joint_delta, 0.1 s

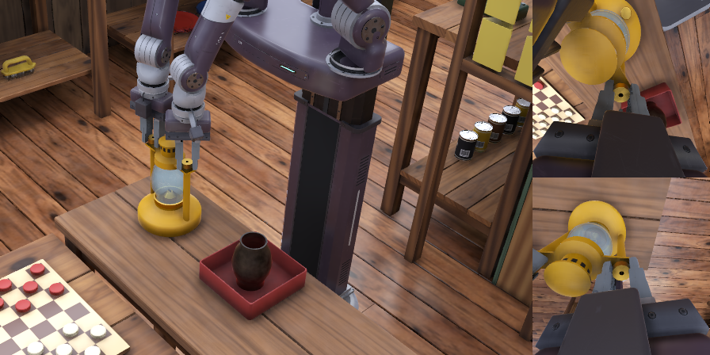R joints -18 47 7 104 -1 21 4, 440 -64 997, 1 0 -100, 25 -97 0, 25. L joints -19 34 34 85 0 27 -111, 442 60 998, 0 0 -100, -77 63 0, 23. Torso joints 865. Base. Camera 1351 1140 1983, -60 -55 -58, -71 70 8

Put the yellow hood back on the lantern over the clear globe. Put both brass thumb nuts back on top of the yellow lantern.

R501497507498507499796475 L499499503501496493201477 B500500500
